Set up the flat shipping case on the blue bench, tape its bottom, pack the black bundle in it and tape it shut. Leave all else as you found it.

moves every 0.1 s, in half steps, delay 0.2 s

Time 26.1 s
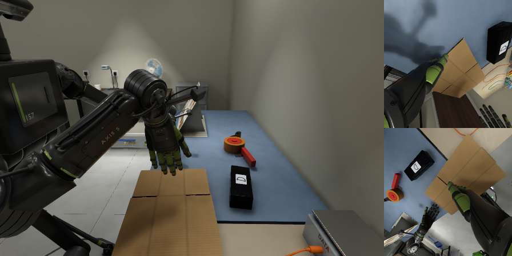C522 R486556386499534594515593466028t555604574i526641601m505653602r482645597l460623585e426551310 L482594436507505400486401494027t555396574i526359601m504349605r483355598l460376584e402572508

R483520418510498500500 L481488504m499492490
R480524397512498501500 L477484503m498494492
R480524395512498501500 L475482501m499496494
R481528402512498501500 L477482501m500501501
R480534404510498500500 L481486504500500500500m501504505
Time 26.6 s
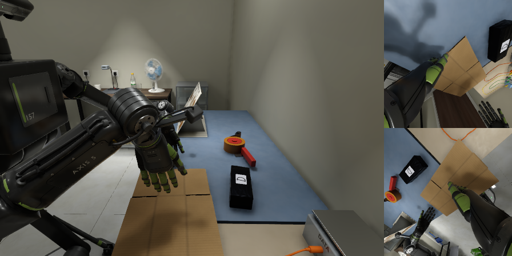C522 R482561365498526596515596474028t555604574i526641601m505653602r482645597l460623585e414555298 L478591436508505400486401494031t555396574i526359601m503342596r483355598l460376584e399571511

R482542406510498500500 L481490504e491490514
R485548411510498500500 L481494504m501503504
R485554411510498500500 L481496504m500501502
R482554412510498500500 L481496502
R484552425508498500500 L483498502
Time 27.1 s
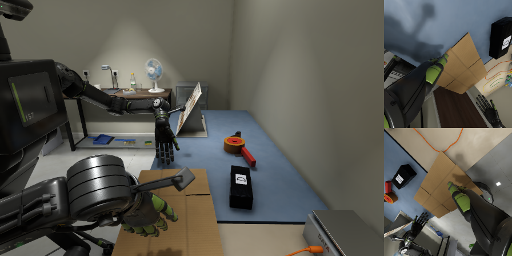C522 R478574340496516599515598485028t555604574i526641601m505653602r482645597l460623585e400558289 L473589437508505400486401494029t555396574i526359601m504346602r483355598l460376584e396569515

R487554438506498499500 L485502503m500500499
R493556468 L492510500m500501500
R497556493 L496514499
R500548508500500502500 L498514498
R497540512 L498510498m500499500
